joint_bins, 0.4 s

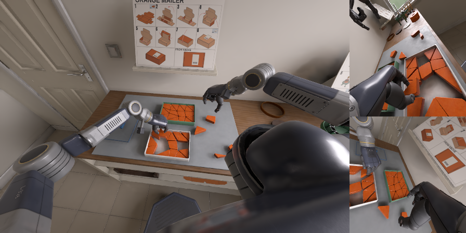R joints 106 101 -87 117 101 -50 1, 382 -379 265, 0 1 -100, 98 17 0, 36, tips 15 11 124, 15 82 125, 6 44 74, -10 40 66, -22 39 60. L joints 1 71 -87 58 102 -59 -57, 461 -138 92, 0 0 -100, 26 97 0, 13, tips 15 -26 124, 15 -62 125, 6 -45 62, -10 -42 56, -22 -41 51. Torso joints 662. Base. Head -27 50. Camera 102 -37 669, 57 -29 -77, -46 -89 0

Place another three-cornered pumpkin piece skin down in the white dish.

128 128 128 128 128 128 128 95 128 128 128 128 128 128 128 128 128 128 128 128 128 128 128 125 119 128 120 125 133 120 0 128 128 128 128 128 128 128 128 128 128 128 128 128 128 128 128 128 128 128 128 128
